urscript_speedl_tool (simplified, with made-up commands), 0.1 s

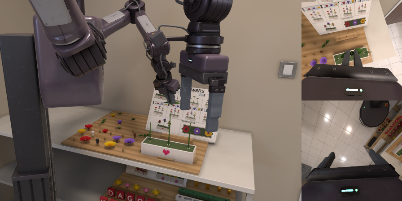R 98 164 460, 0 100 0, -26 0 96, 110. L 107 331 1095, 31 87 39, 77 1 -63, 11. Base. Camera 622, 1 29 96, 100 -3 0

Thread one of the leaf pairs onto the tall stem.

right: speedl(in_tool([0.000, 0.000, 0.000, 0.00, 0.00, 0.00]), a=5)
right: rq_move(0)
left: speedl(in_tool([-0.095, 0.022, 0.068, 0.08, -0.11, 0.21]), a=5)
left: rq_move(230)
set_base([0.000, 0.000, 0.00])
